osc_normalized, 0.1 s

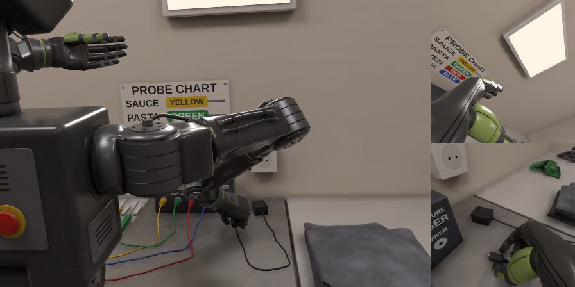R 539 -301 821, 50 12 -86, 23 -97 0, 10, tips 15 29 125, 15 65 126, 6 43 73, -10 41 66, -21 39 60. L 365 -64 1337, 5 -99 9, -100 -4 9, 96, tips 15 12 123, 21 -106 124, 4 -106 125, -13 -107 122, -28 -104 102. Base. Camera -532 -387 1325, 96 11 -25, 10 -99 -5

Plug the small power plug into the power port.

[-0.002, 0.000, -0.007, 0.000, 0.000, 0.000, 0.93, 0.000, 0.000, 0.000, 0.000, -0.011, 0.000, 0.000, 0.000, 0.000, 0.000, 0.000, 0.000, 0.000, 0.000, 0.000, 0.000, 0.000, 0.000, 0.000, 0.000, 0.000, -1.00, 0.000, 0.000, 0.000, 0.000, 0.000, 0.000, 0.000, 0.000, 0.000, 0.000, 0.000, 0.000, 0.000, 0.000, 0.000, 0.000, 0.000, 0.000]
